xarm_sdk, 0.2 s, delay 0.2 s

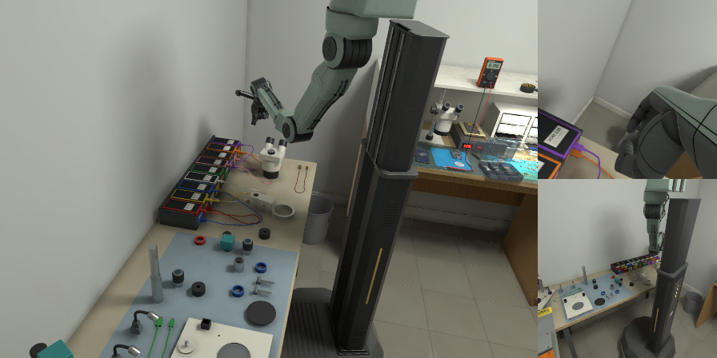R 292 -646 957, 11 -4 -99, -33 -94 0, 5, tips 22 39 129, 24 74 130, 8 52 90, -13 48 80. Base. Camera 406 1177 1745, -9 -85 -52, -100 7 6
arm.set_servo_cartesian([292.0, -646.3, 957.4, 179.8, -6.8, -19.3])
arm.set_gripper_position(40)
arm.move_thumb(22.1, 38.8, 128.5)
arm.move_index(23.8, 74.3, 130.4)
arm.move_middle(7.8, 52.2, 89.7)
arm.move_ring(-13.3, 48.2, 79.7)
base.move(0.0, 0.0, 0.0)

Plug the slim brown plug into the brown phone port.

arm.set_servo_cartesian([230.5, -617.8, 986.0, 179.2, -8.0, -31.6])
arm.set_gripper_position(43)
arm.move_thumb(22.1, 38.8, 129.1)
arm.move_index(23.4, 74.5, 130.3)
arm.move_middle(8.2, 52.1, 89.7)
arm.move_ring(-13.3, 48.1, 80.3)
